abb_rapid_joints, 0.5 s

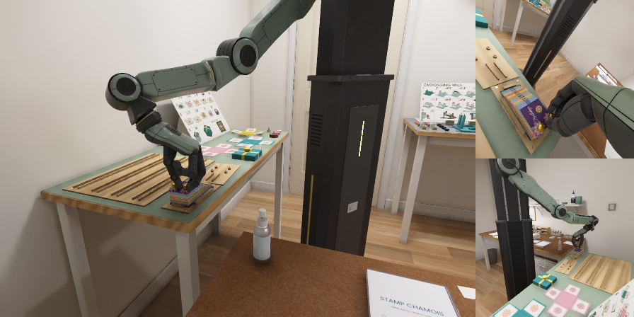R joints -99 45 37 23 -111 -140, -59 523 73, 0 1 -100, -49 -87 -1, 9, tips 19 42 149, 31 70 150, 9 70 150, -13 48 80. Torso joints 735. Base. Camera -705 721 342, 84 -46 -30, -49 -87 -1
MoveAbsJ [-98.6,44.7,37.4,23.1,-110.8,-139.5], vmax, fine, tool0;
g_MoveTo 9.0;
Set_thumb [19.1,42.1,148.8];
Set_index [30.6,70.2,150.2];
Set_middle [8.6,70.2,149.7];
Set_ring [-13.3,48.2,79.6];
Set_torso [735.0];
Set_base [0.0,0.0,0.0];

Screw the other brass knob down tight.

MoveAbsJ [-93.8,33.8,57.3,34.6,-105.5,-109.6], vmax, fine, tool0;
g_MoveTo 0.0;
Set_thumb [20.6,51.1,146.0];
Set_index [29.7,64.8,148.4];
Set_middle [7.7,66.3,148.4];
Set_ring [-13.3,49.2,77.6];
